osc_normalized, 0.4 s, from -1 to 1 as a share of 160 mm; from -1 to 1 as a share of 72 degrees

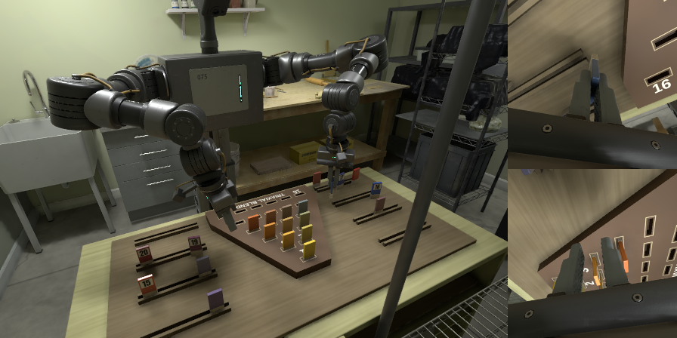R 552 -150 124, 1 25 -97, -100 4 0, 22. L 499 239 105, 0 0 -100, -72 -69 0, 6. Base. Camera 1085 -324 571, -80 37 -46, 44 90 -4

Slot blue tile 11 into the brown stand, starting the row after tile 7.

[0.181, -0.435, -0.070, -0.079, 0.007, 0.000, 0.46, -0.054, -0.195, 0.002, 0.000, 0.000, 0.542, 0.93, 0.000, 0.000, 0.000]
